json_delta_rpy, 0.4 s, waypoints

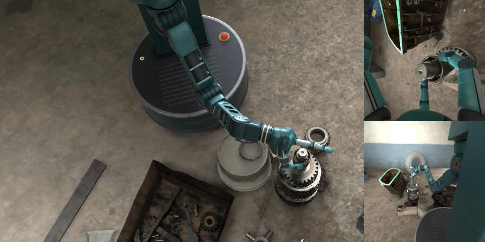R 622 327 478, 37 63 -69, -32 -61 -73, 108, tips 0 -108 139, 35 20 154, -34 19 153. Camera 1080 77 1909, -43 -8 -90, 19 97 -18

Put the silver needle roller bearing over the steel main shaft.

{"arm": {"position": {"x": -1.3, "y": -1.6, "z": -1.4}, "rotation": {"roll": -0.1, "pitch": 0.2, "yaw": 0.0}, "grip": 0.63, "thumb": {"thumb_x": 0.0, "thumb_y": 0.7, "thumb_z": 0.5}, "index": {"index_x": -19.7, "index_y": -11.8, "index_z": -5.7}, "middle": {"middle_x": 18.7, "middle_y": -11.2, "middle_z": -5.4}}}
